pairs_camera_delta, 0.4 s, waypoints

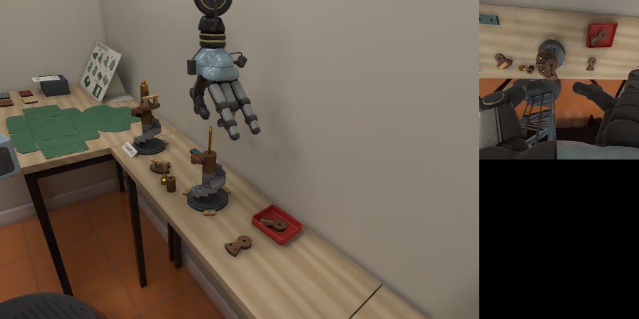R -66 -97 737, -3 89 45, 64 37 -68, 48, tips 0 -37 158, 30 123 158, 0 35 161, -30 123 158. Camera 550, 9 -86 -50

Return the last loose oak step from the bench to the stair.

position x=+43 y=+45 z=-56 rotation rx=-0.3 ry=+0.3 rz=+0.2 grip=+1 thumb thumb_x=+0 thumb_y=+0 thumb_z=+0 index index_x=+0 index_y=+1 index_z=-1 middle middle_x=+0 middle_y=+0 middle_z=+0 ring ring_x=+0 ring_y=+2 ring_z=-2
